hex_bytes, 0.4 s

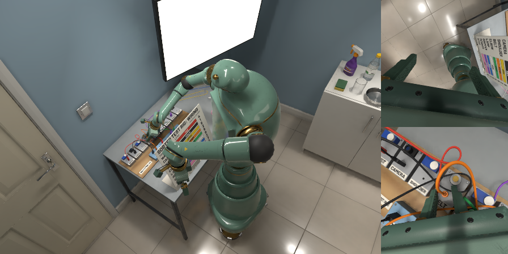R -430 1429 1114, -54 84 -9, -17 0 98, 28. L -128 988 540, 0 100 0, -26 0 96, 110. Base. Camera 1487, -7 77 64, 100 10 0

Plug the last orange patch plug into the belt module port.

83F8055AF7FA7F981E657800800800800800800000800800800
